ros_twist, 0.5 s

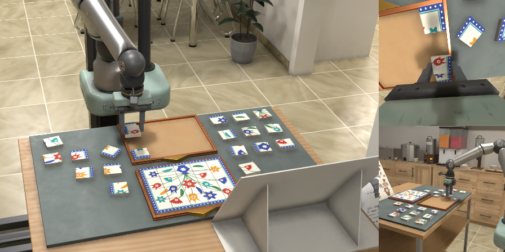R 525 -33 57, 0 0 -100, -7 -100 0, 48. Base. Camera 2057 -371 1069, -80 27 -54, 30 95 5

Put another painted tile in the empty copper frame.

twist: {linear: {x: 0.004, y: 0.007, z: -0.010}, angular: {x: 0.00, y: 0.00, z: 0.09}}
gripper: {position: 0.038}
cmd_vel: {linear: {x: 0.000, y: 0.000}, angular: {z: 0.000}}
